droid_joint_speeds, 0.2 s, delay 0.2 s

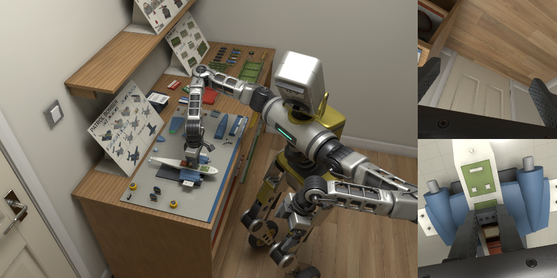R joints 107 66 -118 122 -91 75 -76, 361 -269 98, 0 0 -100, 76 65 0, 23. L joints -9 106 28 128 110 -75 15, 359 282 272, 29 -17 -94, 50 86 0, 110. Torso joints 395. Base. Camera 854 702 1228, -37 -64 -67, -85 53 -3

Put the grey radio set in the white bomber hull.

[-0.06, -0.01, -0.02, -0.02, -0.05, -0.05, 0.01, 1.00, 0.00, 0.00, 0.00, 0.00, 0.00, 0.00, 0.00, 0.00, 0.000, 0.000, 0.000, 0.00]
